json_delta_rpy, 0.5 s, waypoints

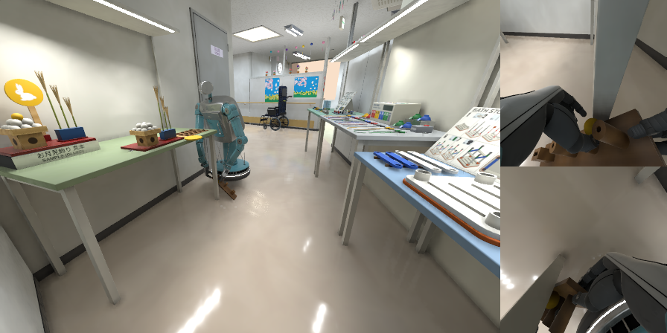R 331 85 230, -35 78 -52, 12 -51 -85, 7, tips 14 32 125, 19 53 126, 4 55 125. L 318 172 218, 26 -51 -82, -70 -68 20, 26, tips 15 -18 124, 15 -75 125, 6 -43 74. Base. Camera 1389 1541 1036, -70 -62 -37, -66 75 -1

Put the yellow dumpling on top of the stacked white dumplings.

{"right": {"position": {"x": -0.1, "y": 0.0, "z": 1.0}, "rotation": {"roll": 0.4, "pitch": 0.2, "yaw": 0.0}, "grip": 0.00, "thumb": {"thumb_x": 5.6, "thumb_y": 34.8, "thumb_z": -15.9}, "index": {"index_x": 0.0, "index_y": -20.9, "index_z": -10.1}, "middle": {"middle_x": 1.2, "middle_y": -10.7, "middle_z": -4.8}}, "left": {"position": {"x": 4.1, "y": -8.2, "z": -13.3}, "rotation": {"roll": 0.0, "pitch": 0.0, "yaw": 0.1}, "thumb": {"thumb_x": 0.1, "thumb_y": 0.3, "thumb_z": -0.1}, "index": {"index_x": 0.0, "index_y": -0.2, "index_z": 0.0}, "middle": {"middle_x": 0.0, "middle_y": -0.3, "middle_z": -0.5}}}
